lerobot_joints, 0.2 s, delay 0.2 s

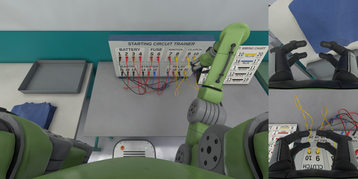R joints 23 -7 91 40 67 -154 -48, 510 -371 1100, 17 -4 -99, 0 100 -4, 16, tips 18 -16 130, 18 16 130, -18 16 130, -18 -16 131. L joints 72 0 78 27 135 134 -56, 246 644 977, 7 -3 -100, 44 90 0, 33, tips 18 25 131, 18 -24 131, -18 -24 131, -18 24 131. Torso joints 765. Base. Head 0 60. Camera 97 2 1595, 50 0 -87, 0 -100 0
{"right_j1.pos": 23.1, "right_j2.pos": -7.0, "right_j3.pos": 91.4, "right_j4.pos": 40.2, "right_j5.pos": 66.6, "right_j6.pos": -153.5, "right_j7.pos": -47.7, "right_grip.pos": 13, "right_thumb_x.pos": 18.0, "right_thumb_y.pos": -15.9, "right_thumb_z.pos": 130.3, "right_index_x.pos": 18.4, "right_index_y.pos": 16.4, "right_index_z.pos": 130.4, "right_middle_x.pos": -18.4, "right_middle_y.pos": 16.2, "right_middle_z.pos": 130.0, "right_ring_x.pos": -18.4, "right_ring_y.pos": -16.3, "right_ring_z.pos": 130.5, "left_j1.pos": 71.9, "left_j2.pos": 0.3, "left_j3.pos": 78.1, "left_j4.pos": 26.6, "left_j5.pos": 135.0, "left_j6.pos": 133.6, "left_j7.pos": -56.5, "left_grip.pos": 26, "left_thumb_x.pos": 18.3, "left_thumb_y.pos": 24.6, "left_thumb_z.pos": 130.6, "left_index_x.pos": 18.4, "left_index_y.pos": -24.1, "left_index_z.pos": 130.6, "left_middle_x.pos": -18.4, "left_middle_y.pos": -24.5, "left_middle_z.pos": 130.8, "left_ring_x.pos": -18.4, "left_ring_y.pos": 24.3, "left_ring_z.pos": 131.0, "t1.pos": 764.9, "forward.pos": 0.0, "left.pos": 0.0, "turn_left.pos": 0.0, "pan.pos": 0.1, "tilt.pos": 60.0}

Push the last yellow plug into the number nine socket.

{"right_j1.pos": 32.1, "right_j2.pos": -6.0, "right_j3.pos": 88.4, "right_j4.pos": 44.4, "right_j5.pos": 67.4, "right_j6.pos": -152.6, "right_j7.pos": -56.7, "right_grip.pos": 26, "right_thumb_x.pos": 18.0, "right_thumb_y.pos": -24.9, "right_thumb_z.pos": 130.3, "right_index_x.pos": 18.4, "right_index_y.pos": 24.3, "right_index_z.pos": 130.4, "right_middle_x.pos": -18.4, "right_middle_y.pos": 24.2, "right_middle_z.pos": 130.0, "right_ring_x.pos": -18.4, "right_ring_y.pos": -24.3, "right_ring_z.pos": 130.5, "left_j1.pos": 71.8, "left_j2.pos": 0.5, "left_j3.pos": 78.2, "left_j4.pos": 26.3, "left_j5.pos": 135.0, "left_j6.pos": 133.7, "left_j7.pos": -56.5, "left_grip.pos": 26, "left_thumb_x.pos": 18.3, "left_thumb_y.pos": 25.0, "left_thumb_z.pos": 130.6, "left_index_x.pos": 18.4, "left_index_y.pos": -24.2, "left_index_z.pos": 130.5, "left_middle_x.pos": -18.4, "left_middle_y.pos": -24.6, "left_middle_z.pos": 130.7, "left_ring_x.pos": -18.4, "left_ring_y.pos": 24.4, "left_ring_z.pos": 130.9, "t1.pos": 764.2, "forward.pos": 0.0, "left.pos": 0.0, "turn_left.pos": 0.0, "pan.pos": 0.1, "tilt.pos": 60.0}
